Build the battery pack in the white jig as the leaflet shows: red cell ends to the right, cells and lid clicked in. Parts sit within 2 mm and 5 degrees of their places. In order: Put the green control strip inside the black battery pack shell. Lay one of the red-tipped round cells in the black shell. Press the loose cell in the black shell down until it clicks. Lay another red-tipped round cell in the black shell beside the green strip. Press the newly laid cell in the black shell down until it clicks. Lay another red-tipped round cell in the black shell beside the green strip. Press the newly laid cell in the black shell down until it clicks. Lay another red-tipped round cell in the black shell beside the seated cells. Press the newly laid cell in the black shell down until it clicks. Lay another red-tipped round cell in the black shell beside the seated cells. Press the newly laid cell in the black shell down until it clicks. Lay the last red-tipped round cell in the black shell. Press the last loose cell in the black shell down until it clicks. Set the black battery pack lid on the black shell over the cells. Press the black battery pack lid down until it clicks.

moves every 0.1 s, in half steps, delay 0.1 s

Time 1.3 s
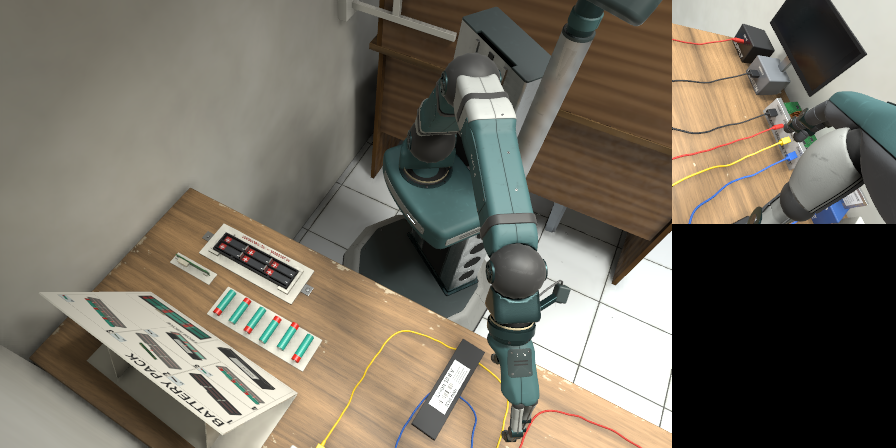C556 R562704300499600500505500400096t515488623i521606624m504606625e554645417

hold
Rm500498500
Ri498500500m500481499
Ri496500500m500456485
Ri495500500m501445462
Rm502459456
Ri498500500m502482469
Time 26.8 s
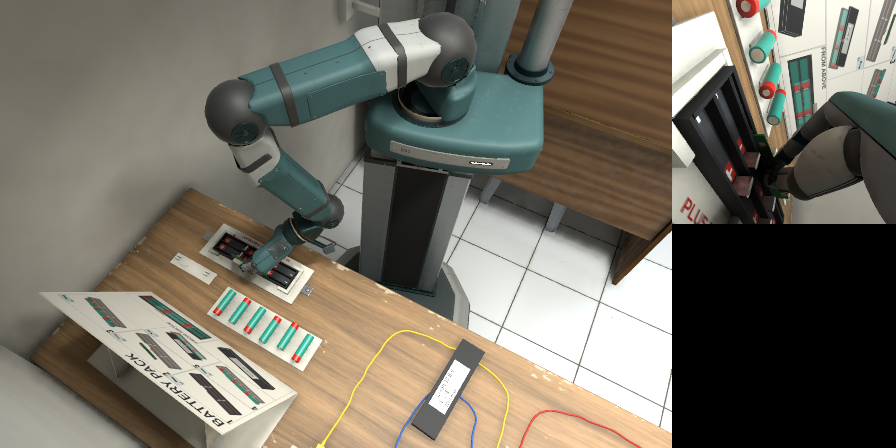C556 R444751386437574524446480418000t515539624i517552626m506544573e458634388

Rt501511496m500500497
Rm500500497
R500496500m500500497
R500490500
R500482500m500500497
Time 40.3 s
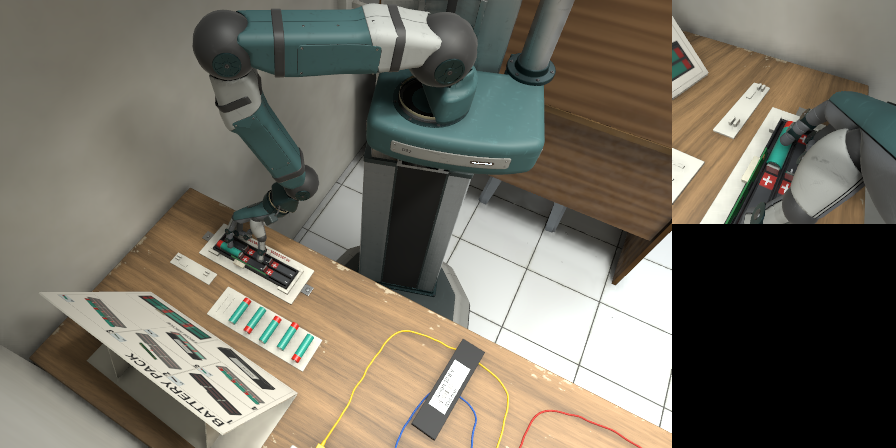C556 R441748395482585451414510550049t515502624i518589626m507544574e454617406

R497482480493508481500i494506499
R495466474489514470500i496505499
R495464468485524459500i500499500
R496472465486532450500i503497501
R493482464488536445500
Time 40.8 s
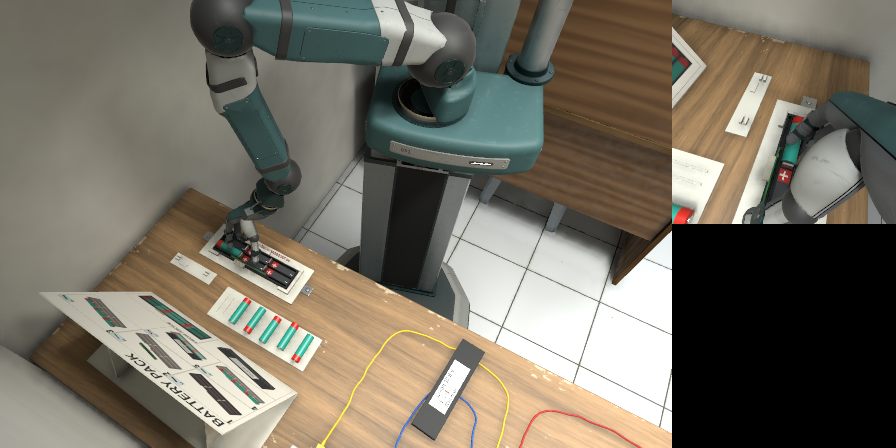C556 R440742389495583444428536559052t515502624i512594625m507544574e458604402

R492488462494538444500i502498500
R492492460500540447500
R492496462507540449500
R494500462511540449500
R495500459518542451500
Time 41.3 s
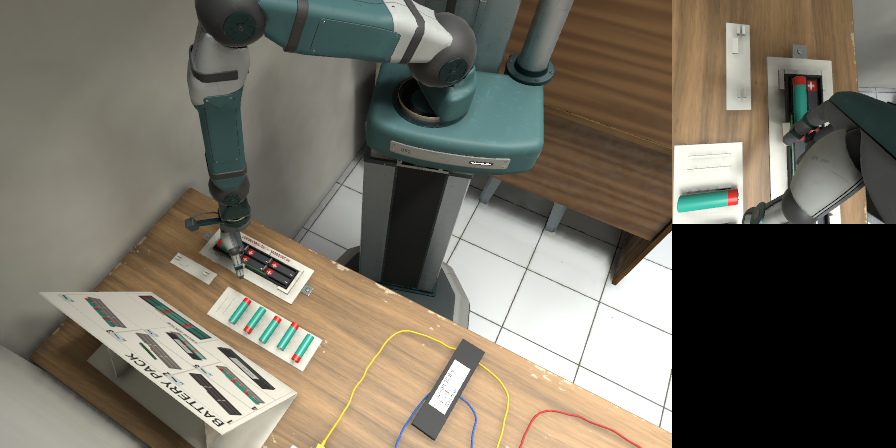C556 R440740379513580441478560577051t515502624i515591625m507544574e463595395

R495502457525540452500
R495504457530538455500
R495508457535536457500
R495512457539534462500
R495516459543532465500
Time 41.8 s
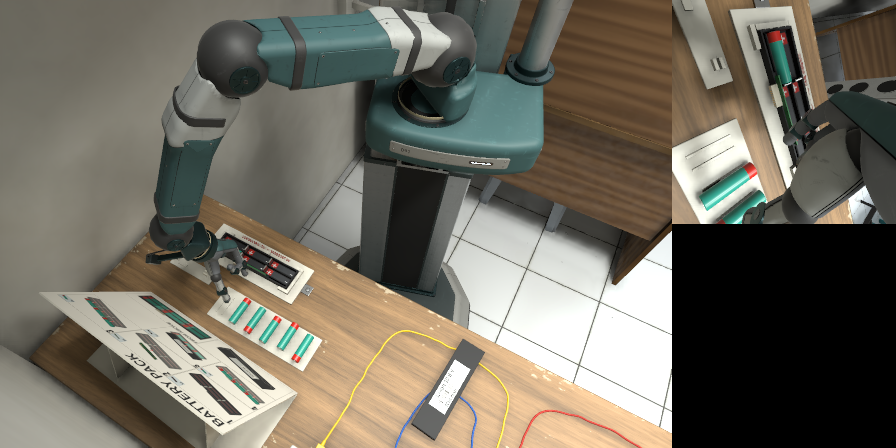C556 R439741367528585456531535588051t515502624i515591625m507544574e462607385

R495518463542526470500
R497522474533518479500
R499522485521510488500
R499516496511506494500
hold
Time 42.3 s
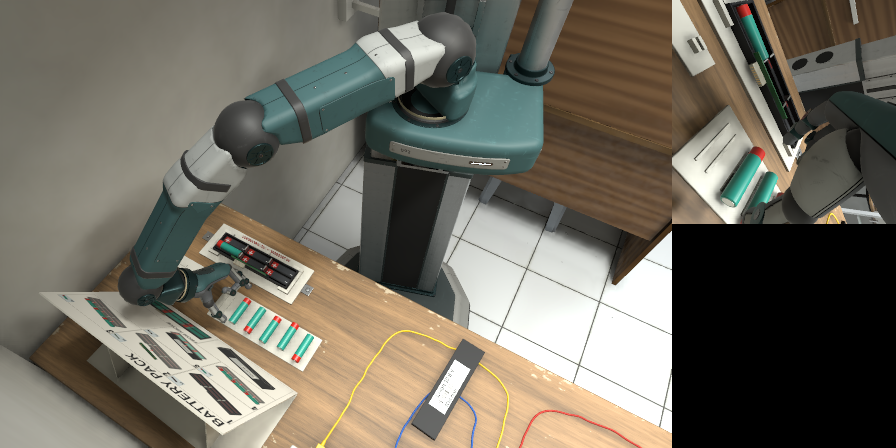C556 R439745360539589477551500586051t515502624i515591625m507544574e463634377

hold
hold
R500514500499500503500
R499530498
R502534499
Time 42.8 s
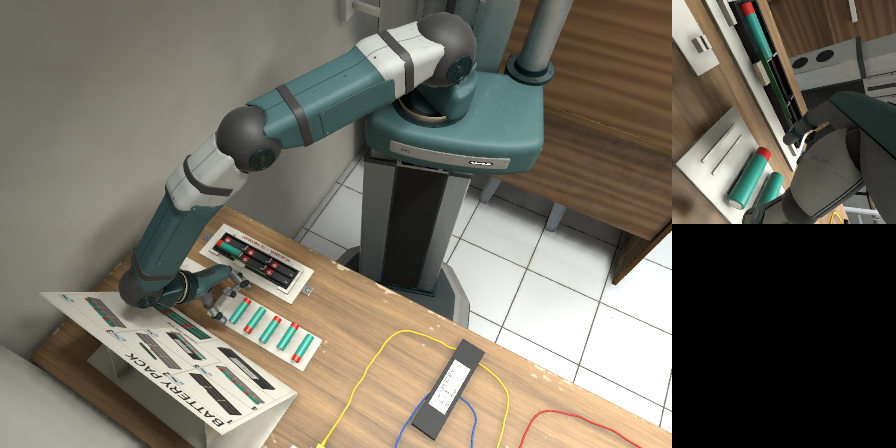C556 R439748361539589477551500586051t515502624i515591625m507544574e463637377

R500530500t500505500i500494500
R500520500t500510500
R500512500t500505500i500494500
R500506500t500504500i500494500
Rt500501500i500496500
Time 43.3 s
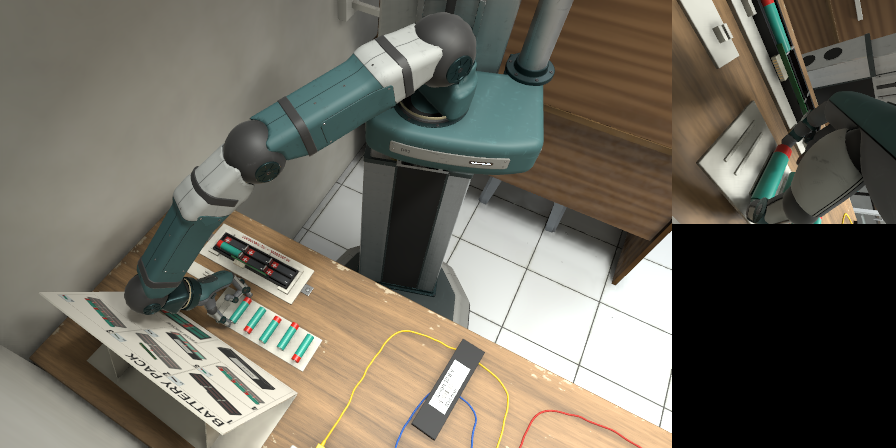C556 R439754360539589477551500586042t515508624i515586625m507544574e464645377

Rt501508500i501491500m500500498
Rt501515499i501485499m500500497
Rt501516499i501484499m500500497
Rt501517499i501483499m500500497
Rm500500497
Rm500500497
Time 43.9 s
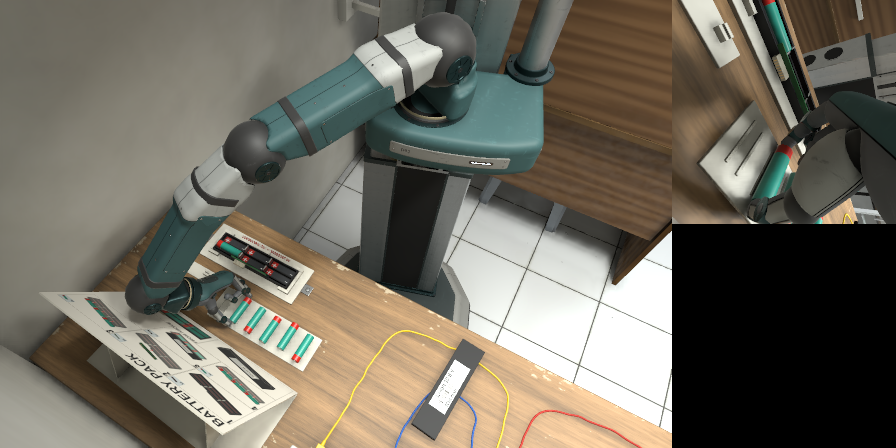C556 R439754360539589477551500586040t515509625i515584625m507544570e464645377

R500500500m500500497
R500494500
R500484500498500501500t501517498m500500497
R501464508488496509500
R503450518478490515500m500500497
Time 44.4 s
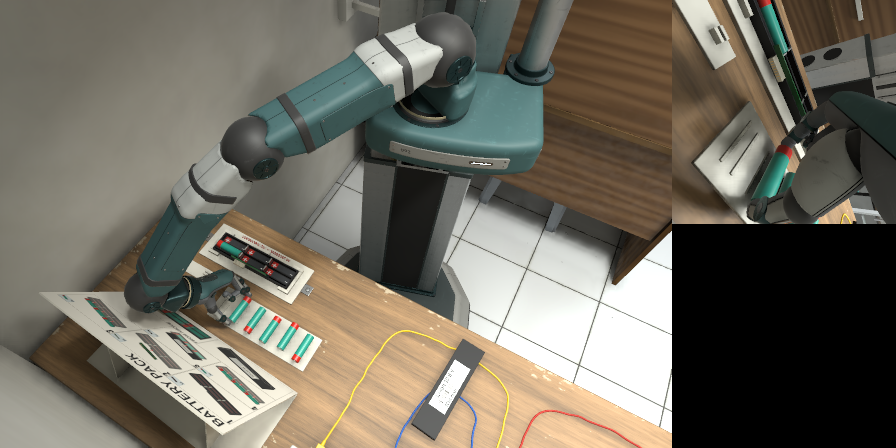C556 R439752361538589476551502586040t515510625i515584625m507544566e464642377

R506450528465482526500
R511462534459474534500
R514474538459470539500m500501499
R514484538463468544500
R511490536468466546500
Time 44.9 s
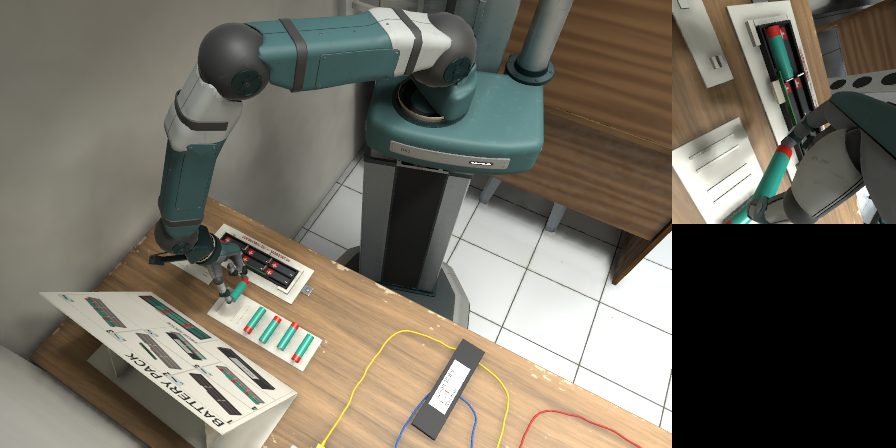C556 R440742368520585451524544587040t515510624i515584625m507545563e463607383

R511492534473464548500
R510496533478464551500
R512498532483464553500
R511502534489464555500
R511504534494466558500
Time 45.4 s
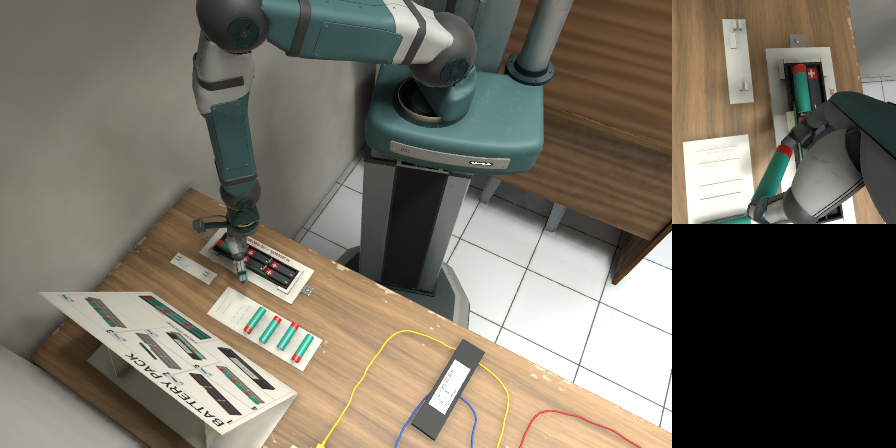C556 R442740377502578437470560574040t515510624i515584625m507545563e464595392

R510506533500468558500
R510506533504470558500
R510508533509472559500
R511512530513474559500
R512516527517478558500
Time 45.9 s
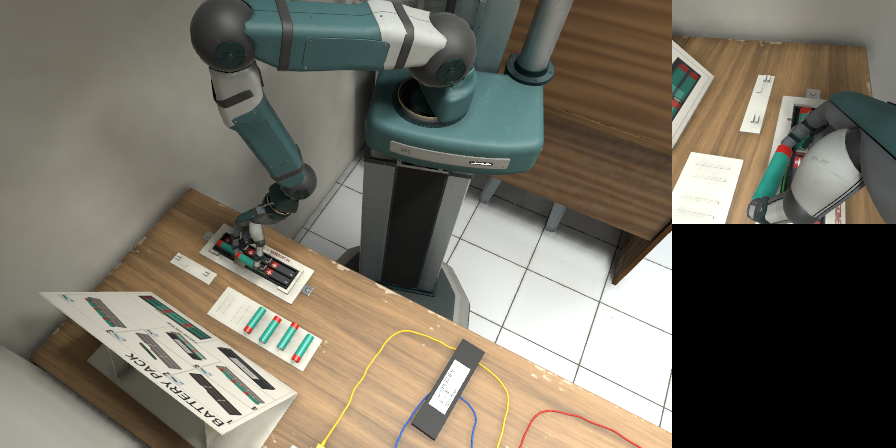C556 R444741386479575438425529560040t515510624i515584625m507545563e458607398

R511520524517482551500
R508520516514488538500
R506518511508494523500
R504512505504498511500
hold
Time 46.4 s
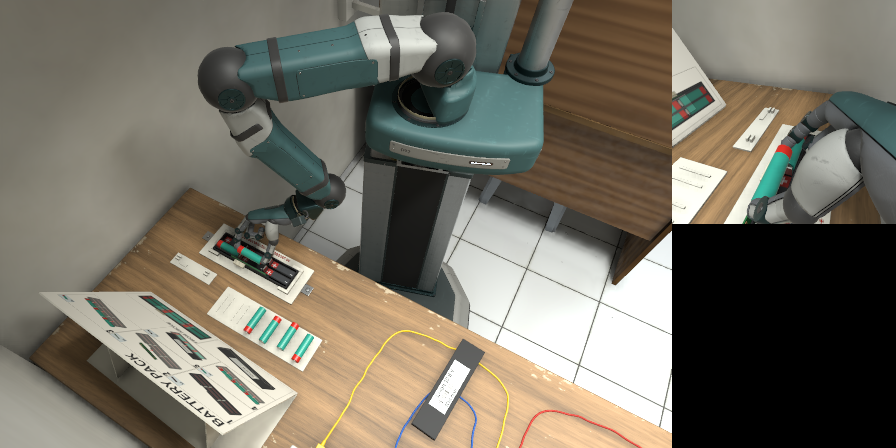C556 R445745391461573443414493550040t515510624i515584625m507545563e454630402

Rt500516498i502483498
hold
R500502500
R500512500
R499522498
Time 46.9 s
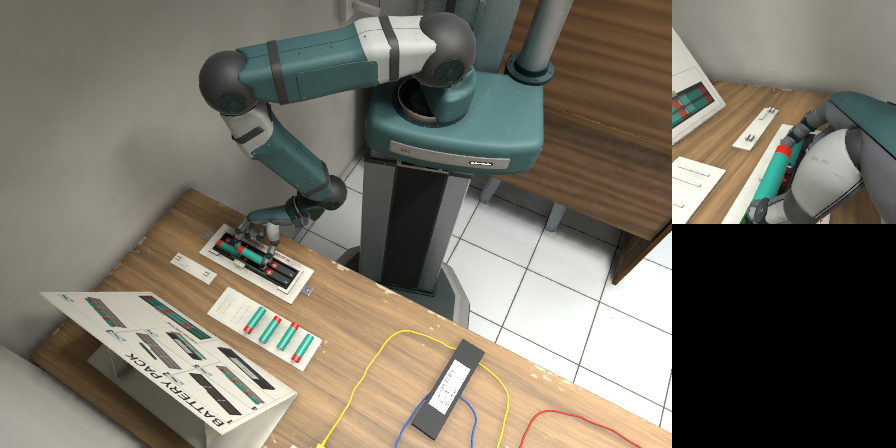C556 R445745391461572443414493550040t514509624i515583625m507545563e454631402

R499524498497500499500
R500520500t501513499i501488499
R501512502500500500500t500504500i500496500
R501508502t500499500i500501500
R500506500t500497500i499503500
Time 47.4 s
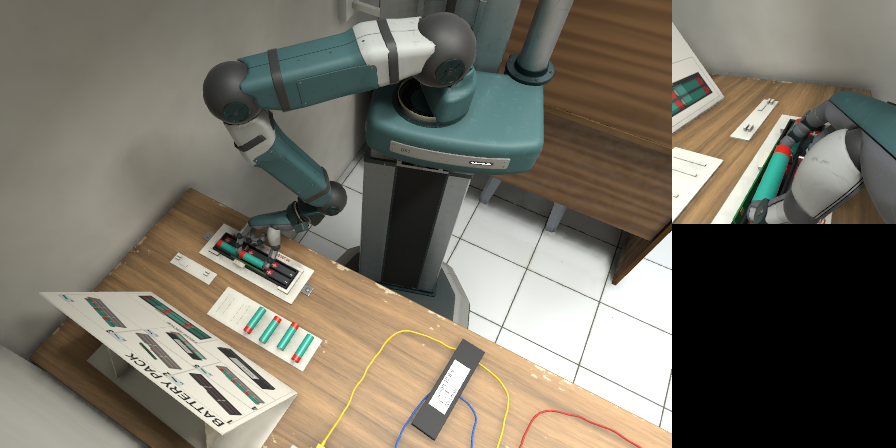C556 R445750391460572443414493551042t514508624i516583625m507545563e454636402

Rt500496500i499506500
Rt501494500i498509500m500499505
Rt501496500i498510500m500499506
Rt501498500i497509499m500500506
Ri497508499m500500506
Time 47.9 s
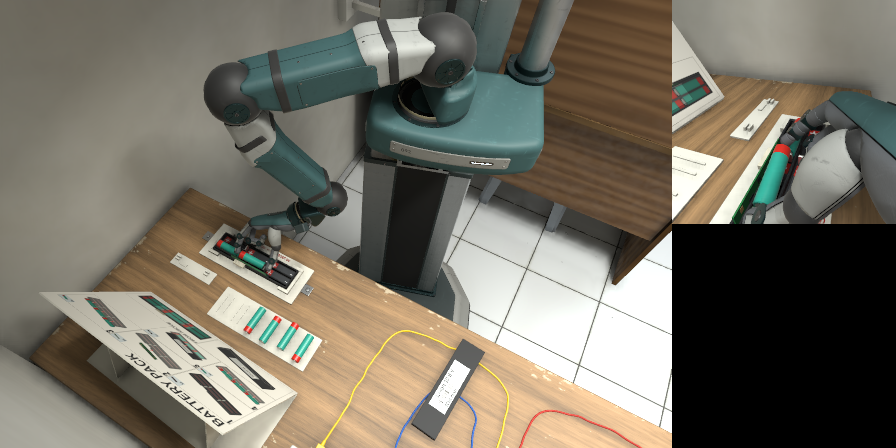C556 R445750391460572443414492551050t515502624i517589626m507544568e454637402

R500500500499500496500m500499505
R497486499497502491500t500501500
R501472497493506486500i497503499m500500502
R519468487490504480500i500498500
R538476475492500477500i501496500
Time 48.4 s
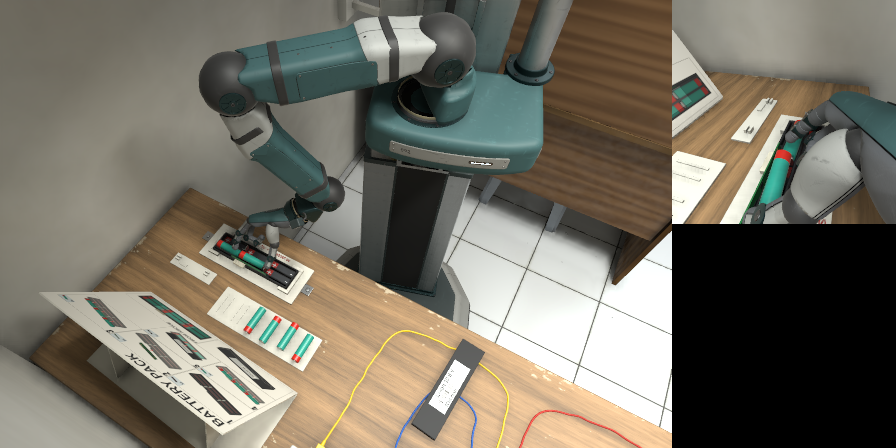C556 R446747390464573441415501553053t515502624i513596625m507543574e454632401

R547490472493498481500
R546502474495496487500i501498500
R530512483497496492500
R510518492
R501520497
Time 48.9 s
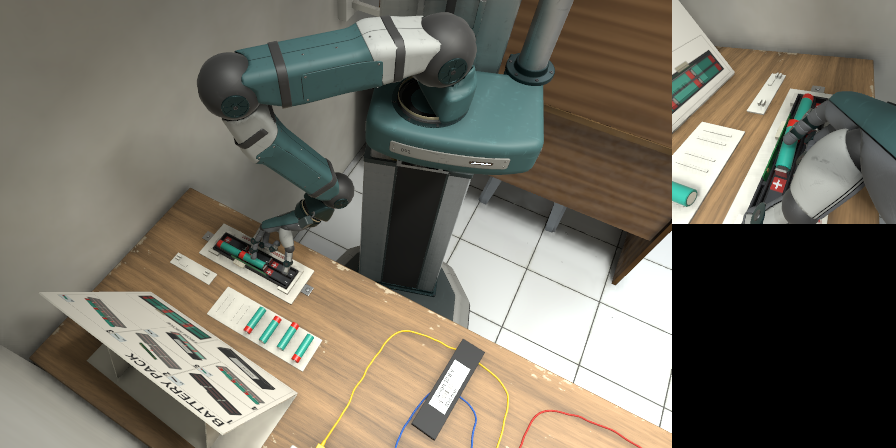C556 R456746385475574437415514551051t515502624i515592625m507544574e456627394

R502522499
R501522497
R501520497
Ri497500501
Ri495500501
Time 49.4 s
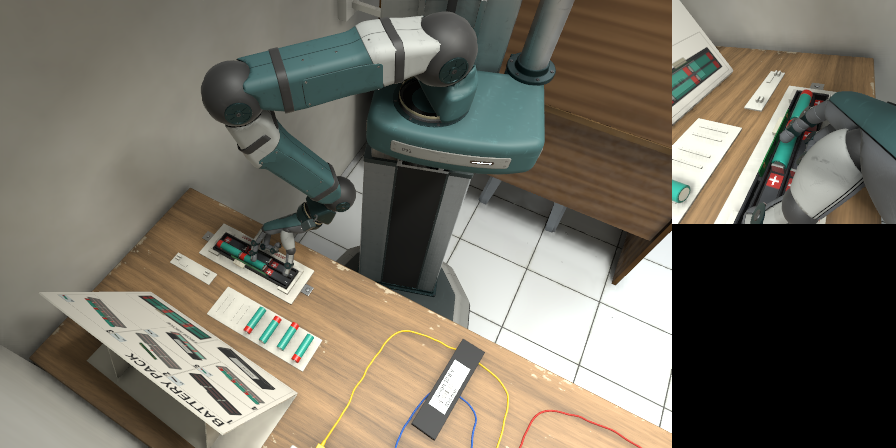C556 R456749386473573438414511550050t515502624i520590625m507544574e456631395

R501516491i494501500
hold
Ri493503499
Ri492504499
R502508489i491504499
R502500489501498491500
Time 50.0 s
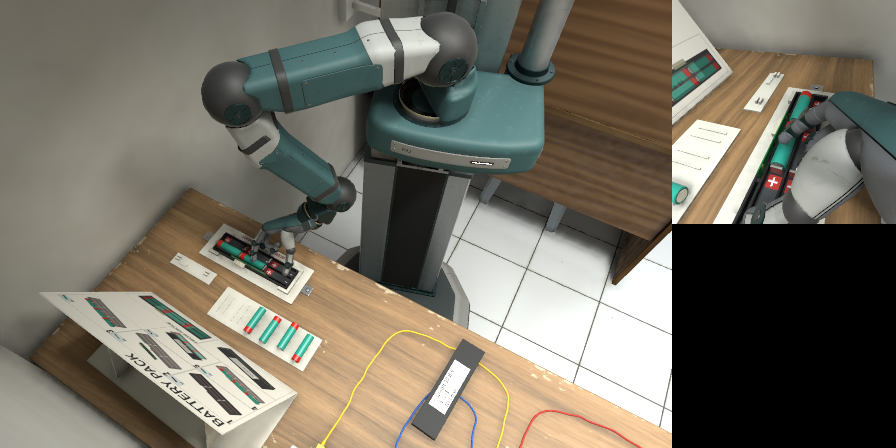C556 R456749386472573438414510550049t515502624i520589626m507544574e456632395

R499486481508488493500i491504499
R494474472518476497500i491503498
R491470463529464502500i498500499
R491476459536454506500i502498500
R490484455537450508500i503498500
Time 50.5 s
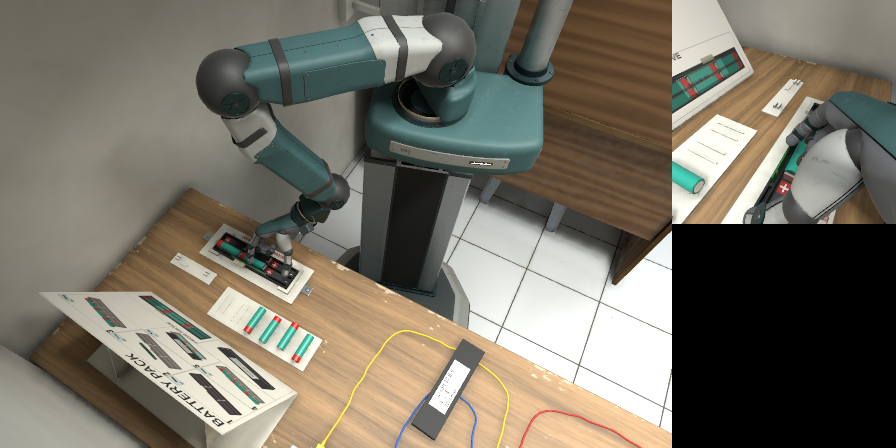C556 R455744381482581445407505537051t515502624i511593625m507544574e457622391

R490488455538450510500
R492492454538450510500
R493494453536448510500
R494496455536448512500
R495498457535448513500
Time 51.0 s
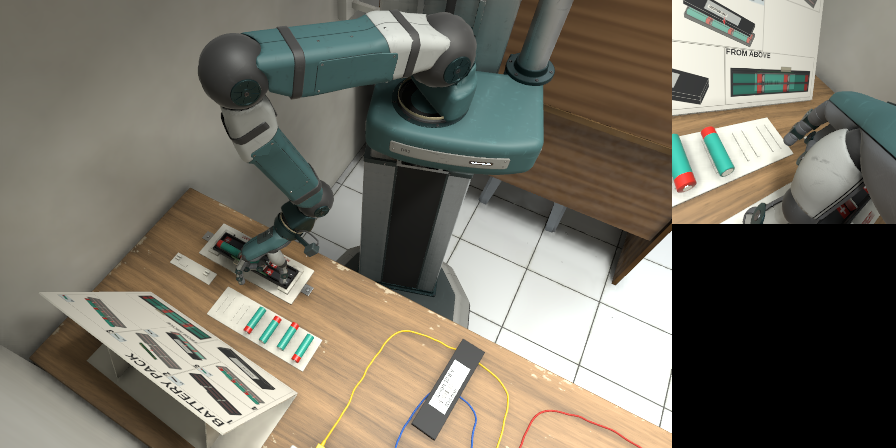C556 R453742370494596472401491489050t515502624i514591625m507544574e462610382

R495500457535448513500
R495504457535448513500
R497506456533448515500
R497506456532448516500
R498510460531450514500
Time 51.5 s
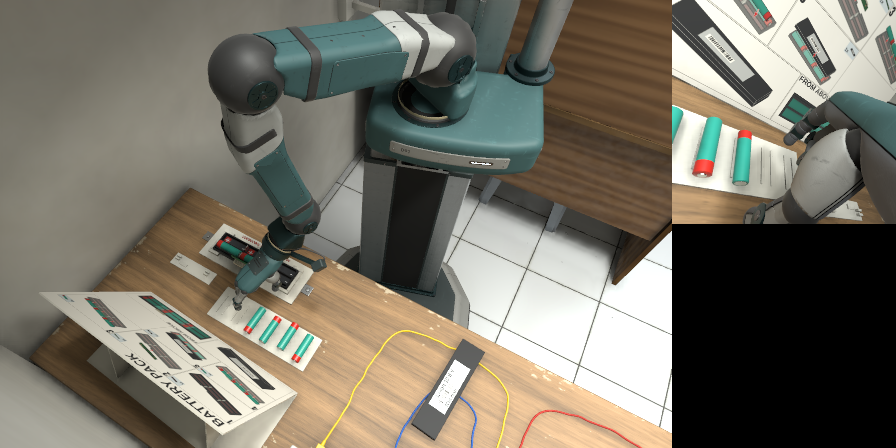C556 R451743360488599501420491440050t515502624i514591625m507544574e468605374

R499512464529454515500
R500512472521464511500
R500512483514478508500
R501508491505490502500
hold
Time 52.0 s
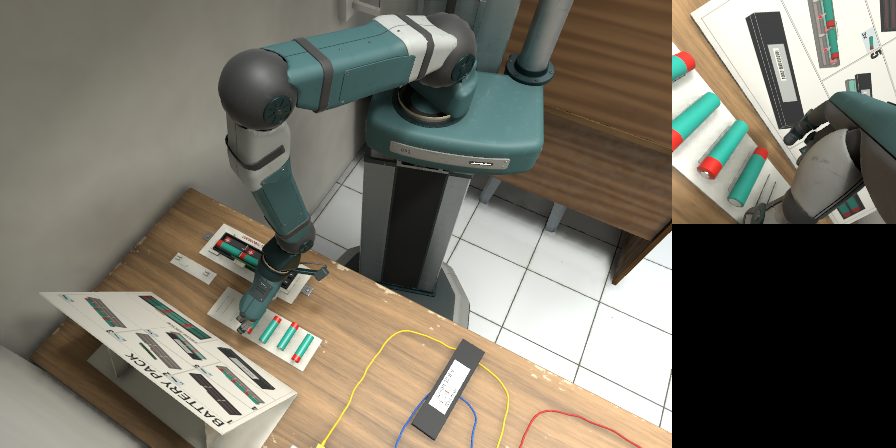C556 R450745353473595516448499415050t515502624i514591625m507544574e472606368

R501500497500500500500
hold
R500502500
R498514501
R497528499
R497534499
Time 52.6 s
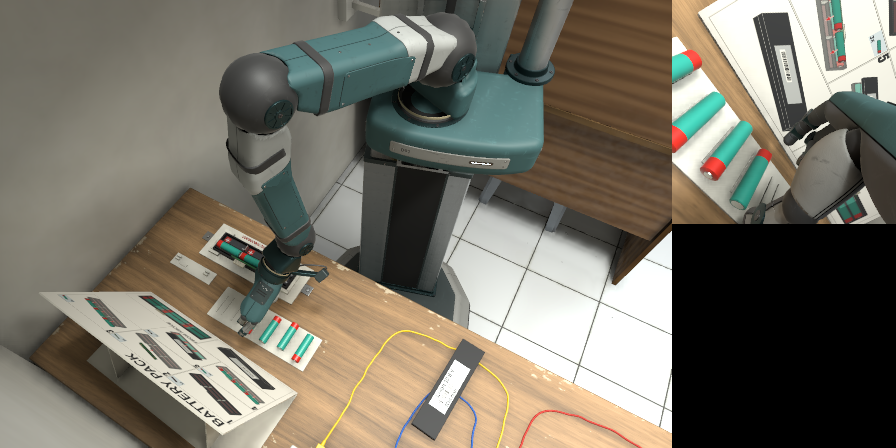C556 R450747353473595516449500414050t515502624i514591625m507544574e472608368

R500530500t500506500i501493500
R502520499
R502512499t500506500i500493500
R500506500t500505500i500495500
Ri500495501
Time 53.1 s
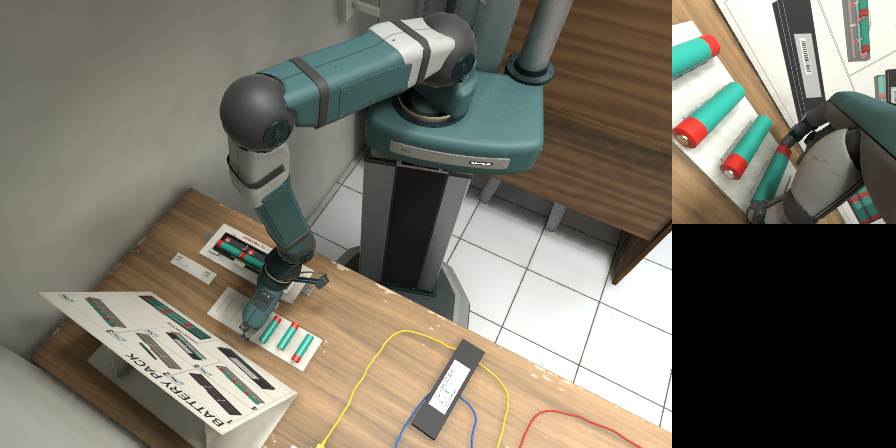C556 R450754352473595516449500414043t515507624i515585625m507544574e471615367

Rt501510500i501490500m500500497
Rt501516499i501484499
Rt501517499i501484498m500500497
Rt501518499i501483498m500500497
Rm500500497
Rm500500497
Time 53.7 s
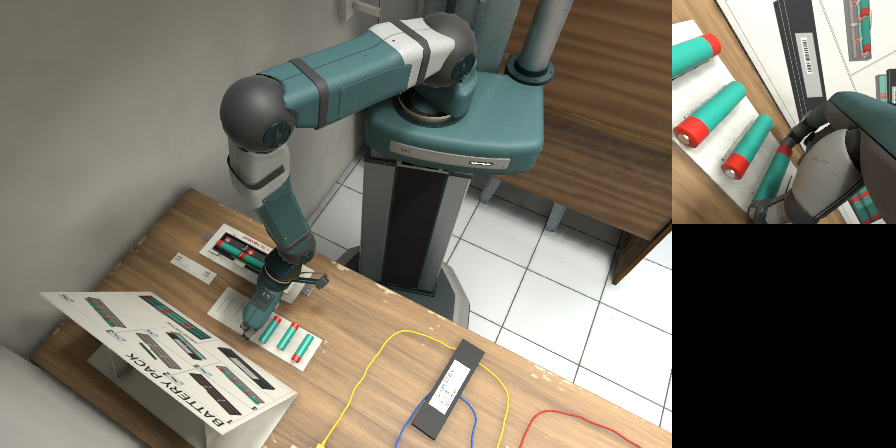C556 R450754352473595516449500414040t514508624i515583625m507544570e470615367

R500500500m500500497
R500494500
R501486502498502501500m500500497
R500468506491510499500
R503454514484522497500m500500497
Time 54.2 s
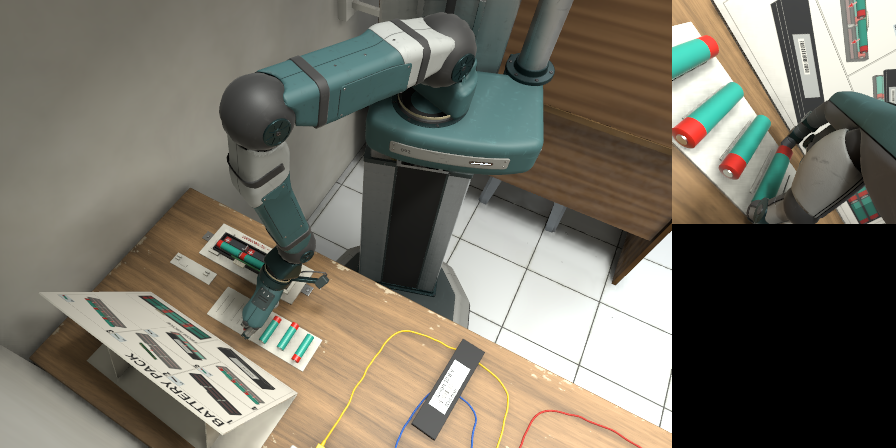C556 R450752353473595516449499414040t515508624i514583625m507544566e471613367

R505456524475534495500
R507468531466542494500
R508478533461544493500
R509486535459544494500
R509492537459544494500
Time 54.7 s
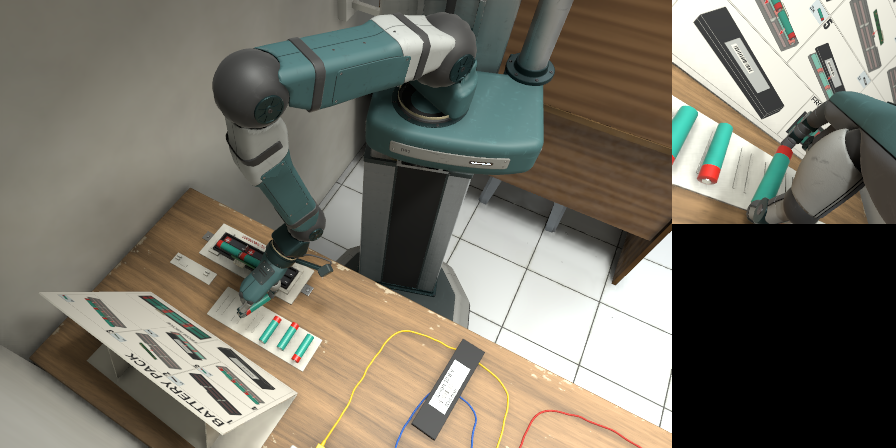C556 R452743358480598498424484437040t515508624i514583625m507544563e468609372

R510494539457544494500
R510498539457542494500
R509500537456540495500
R512504538454540496500
R515506539454540496500
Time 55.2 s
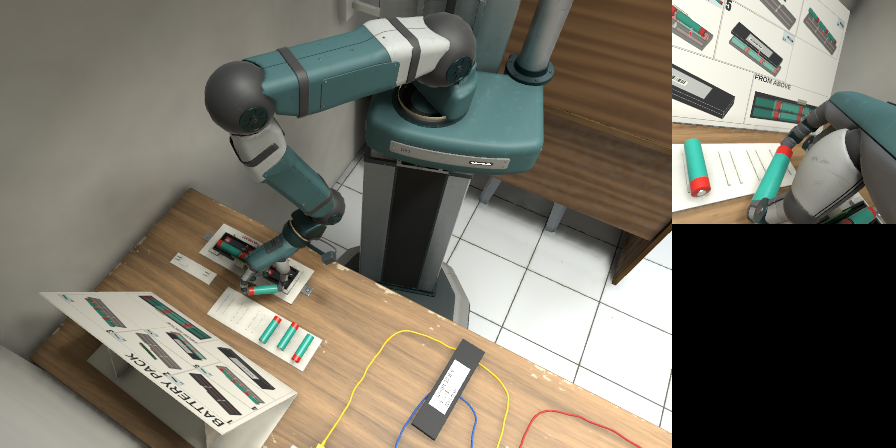C556 R455741367479592467406472481040t515508624i514583625m507544563e463619378

R514508538454538496500
R514508538452536497500
R514510538451534499500
R514514538451534499500
R513516536452530498500
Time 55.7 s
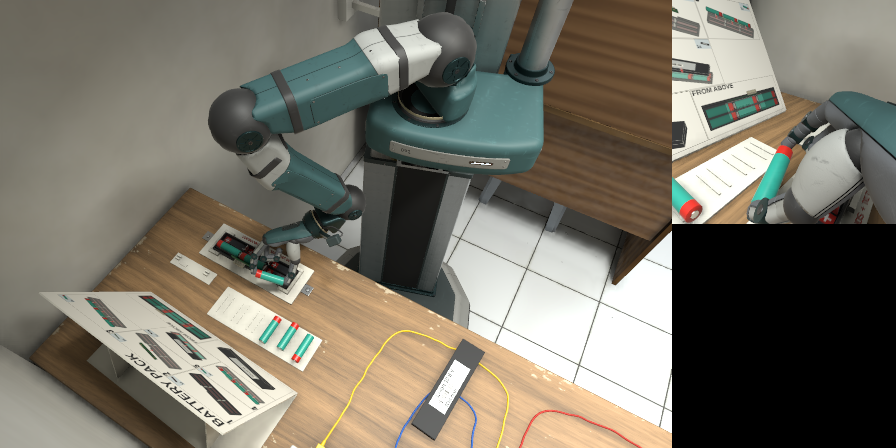C556 R458742376466571439406478526040t515508624i514583625m507544563e459638385

R514516531455526500500
R511514524468518501500
R506510515481512501500
R503506508489506500500
hold
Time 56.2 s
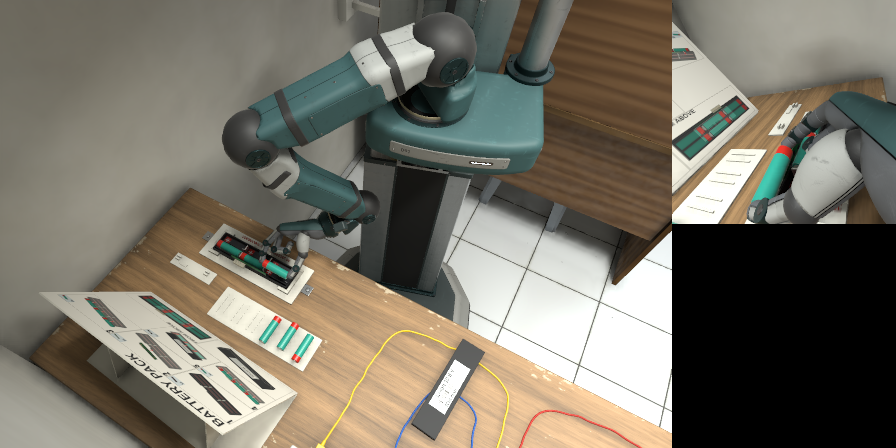C556 R460745382453548426414492550040t515508624i514583625m507544563e460653392

hold
hold
Rt500518499i502483499m500501499
R498502501
R498510501
R501520502
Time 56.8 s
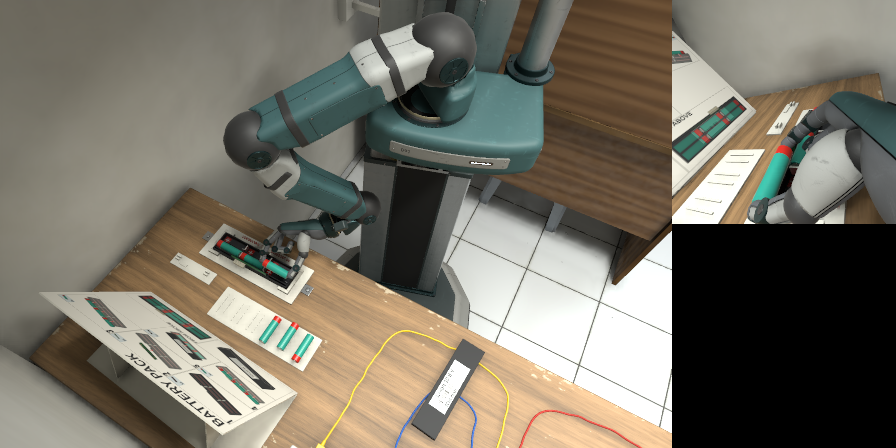C556 R460745382452547426414493551040t514509624i515583625m507545562e460654392

R501522502
R500520500t501513499i501487499
R500514500t500504500i500496500
R500508500t500499500i500501500
R501504502t500497500i500503500
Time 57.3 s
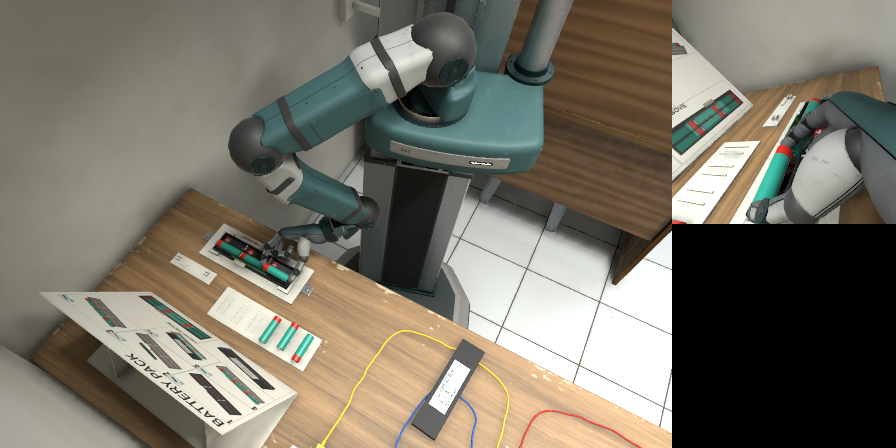C556 R460750382452547426414493551041t513508624i515584625m507545562e462658393

Rt500495500i500505500
Rt501494500i499508500m500499505
R500500500t501496500i499508500m500498507
Rt501499500i499507499m500498508
Rt501500500m500500506
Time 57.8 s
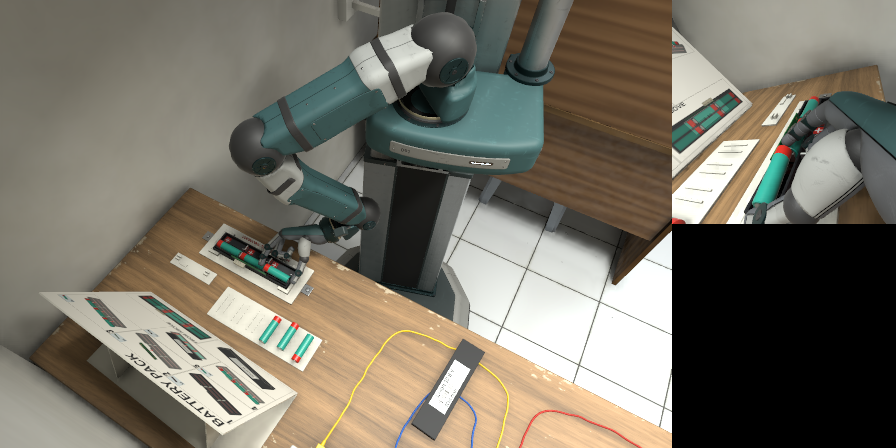C556 R460751383452547426414493551050t514502624i515591626m507544566e462658393

Rm500501505
hold
hold
Ri499500500
Ri500499500
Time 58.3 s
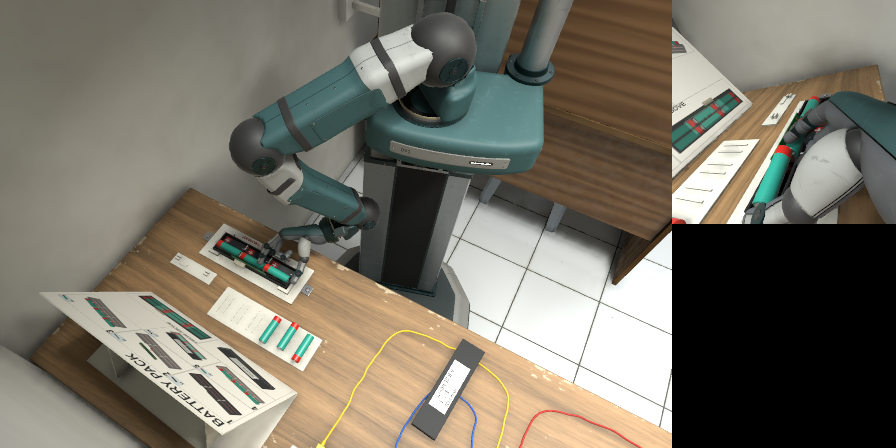C556 R460751383452547426414493551052t515502625i515593625m507544574e462658393

hold
Ri500499500
R501500502i500498500
R498490501502500495500
R498474501505500485500
R509466495510496475500
R528470483513490465500
R544482475512486468500
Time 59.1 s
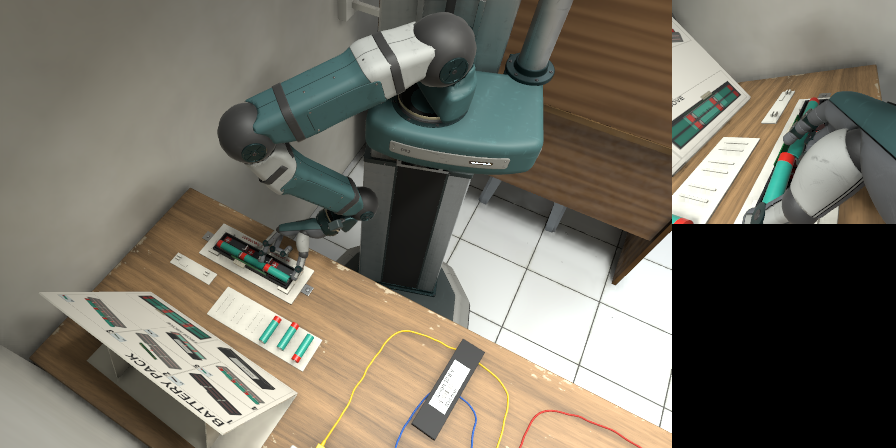C556 R462746382461557428413502549051t515502625i515592625m507544574e459649391

R550494473508484476500
R539508479505488485500
R519516489
R505520496501498497500
R499520498
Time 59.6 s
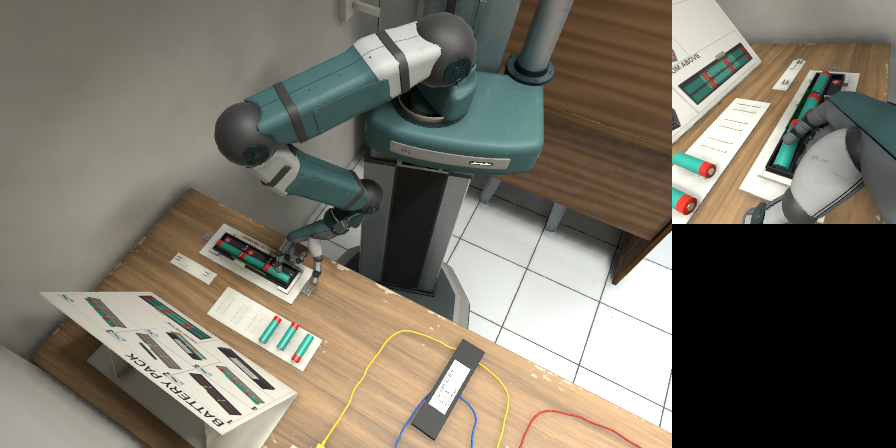C556 R472747377477566429410513542051t515502625i516592625m507544574e461641383

R499522498
R500522496
R500520496i497500501
hold
hold
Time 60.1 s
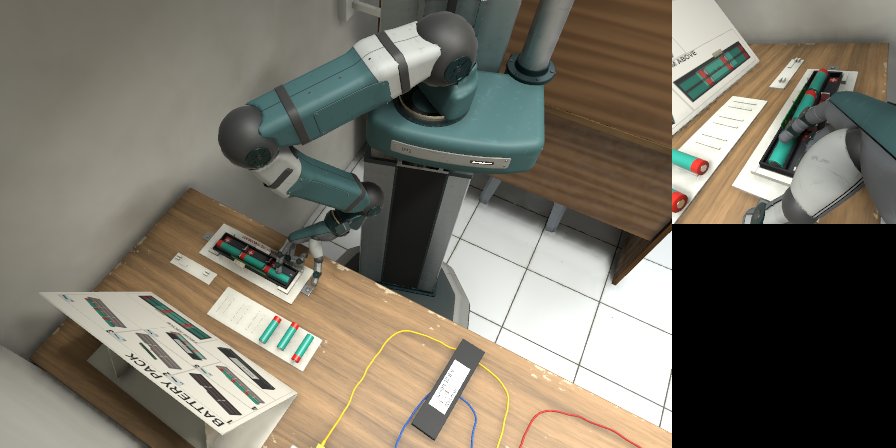C556 R471749379475566429410511542050t515502625i521589626m507544574e461644384

R500516489i493503500
Ri492503499
R500514489i491504499
R500508487i491505498
R500496487498500488500i490505498
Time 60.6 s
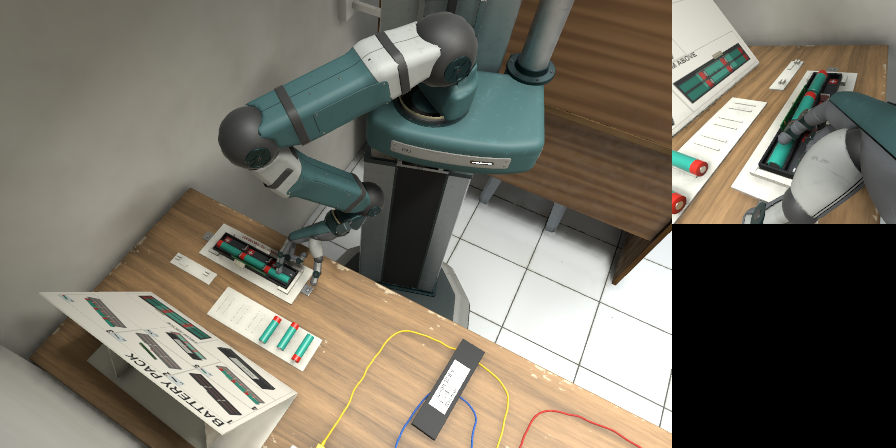C556 R471749379475566429410510542049t515502625i520588627m507544574e461644384

R496480484496504478500i491505498
R492466479494510466500i491504498
R487464477492518454500i496502499
R484470474493524447500i502499500
R481478471496528444500i503498501
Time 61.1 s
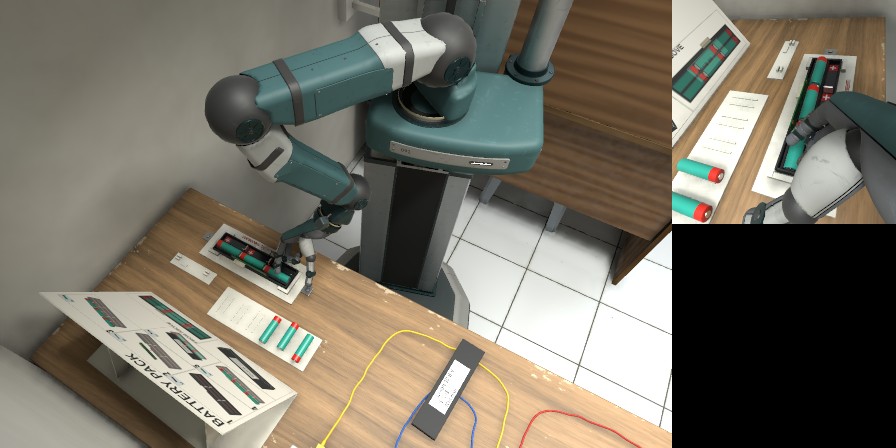C556 R469742374486568428421536549052t515502625i511594625m507544574e461626381

R481484471501530444500
R481490471506532447500i502499500
R481492471508534448500
R481494471514536450500
R480496469518536451500
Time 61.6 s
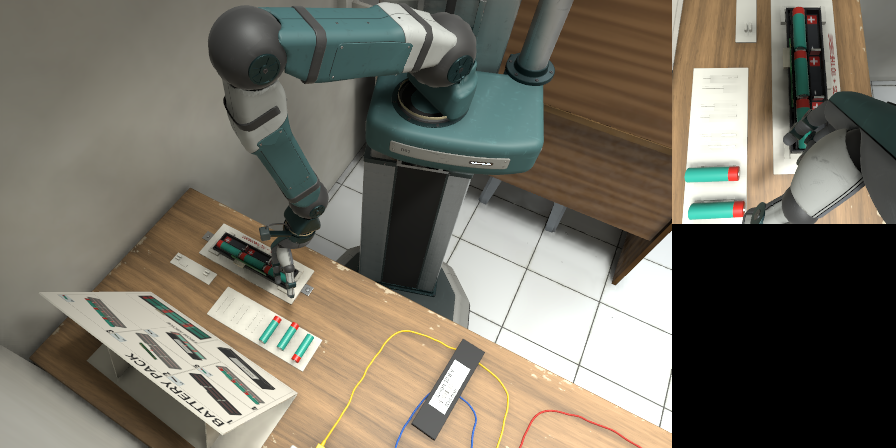C556 R465739366499573432464563569051t515502625i515591625m507544574e469598378

R480498469523536453500
R479500467526536456500
R480502465530538461500
R482504464535538463500
R482506464539536466500
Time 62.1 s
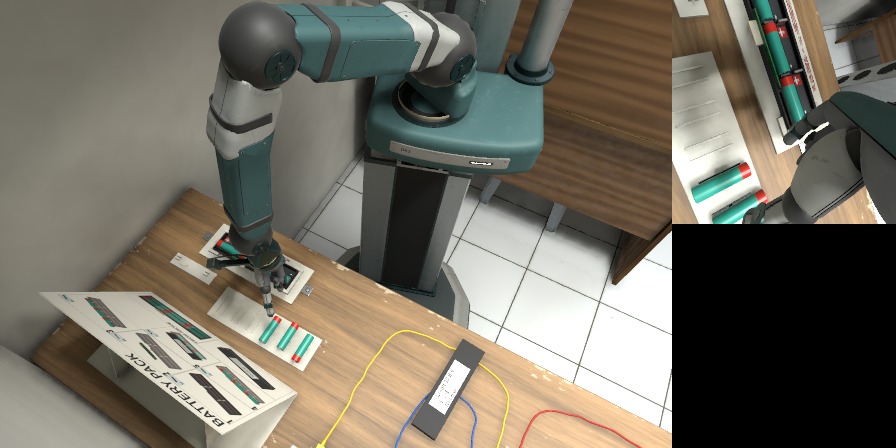C556 R461740358510586450516548586051t515502625i515592625m507544574e474594373

R482510464542532470500
R483514466543530473500
R484518470541526478500
R488520479531518486500
R493520488519510493500
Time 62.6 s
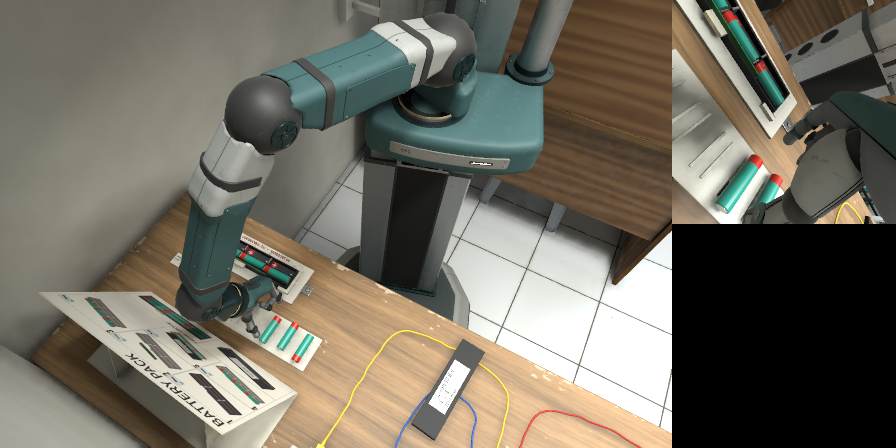C556 R457743350521596481548507588051t515502625i515592625m507544574e473613364

R497514497509504497500
hold
R499502503500500500500
R500500500
R500504500
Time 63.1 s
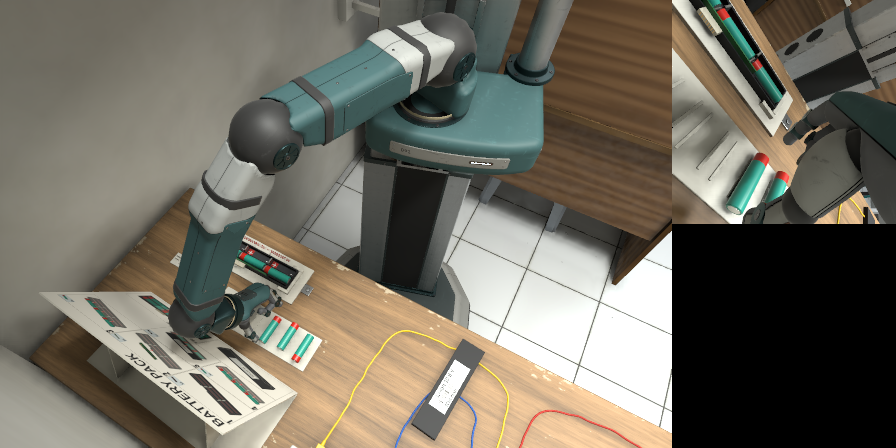C556 R457745350523596486551500586051t515502625i515592625m507544574e473621363

R499516498
R499530496501500502500
R499532496
R500530500t500506500i500494500
R500520500t500510500
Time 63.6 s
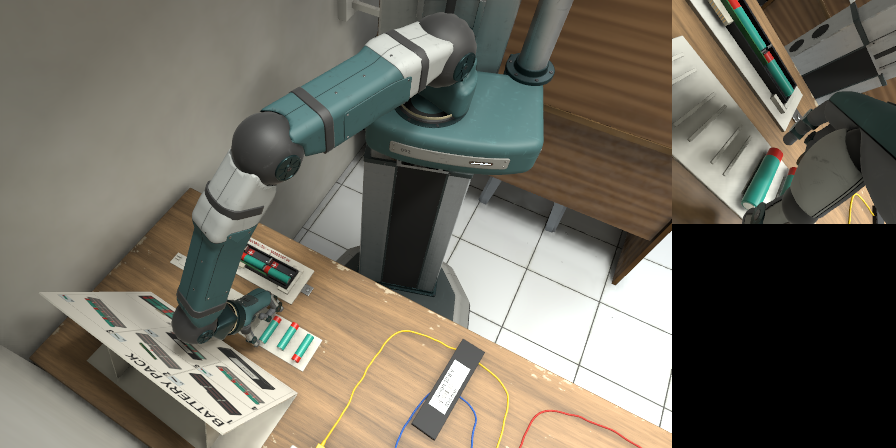C556 R457751349523596487551500586051t515502625i515591625m507544574e473626362

R500512500i500494500
Rt500503500i500494500
hold
Rt501508500i501489500m500500498
Rt501515499i501485499m500500497
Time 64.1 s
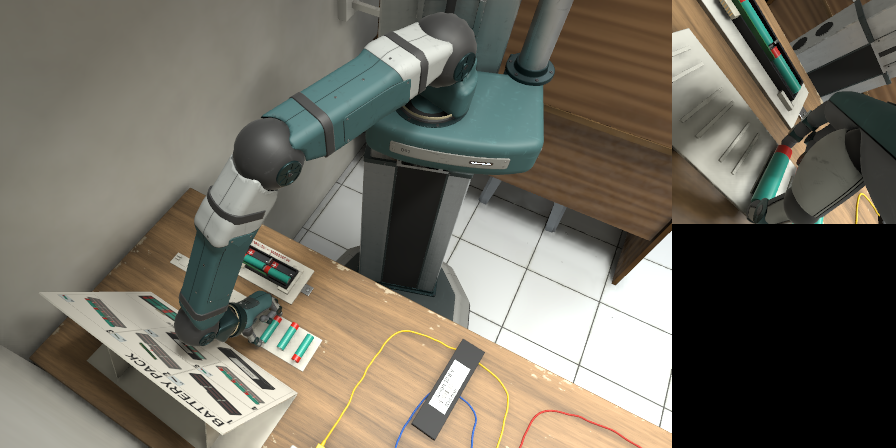C556 R457753349523596486551500586041t515508624i515585625m507544574e473629362

Rt501516499i501485499m500500497
Rt501517499i501483499m500500497
Rm500500497
Rm500500497
R500500500m500500497
R500494500
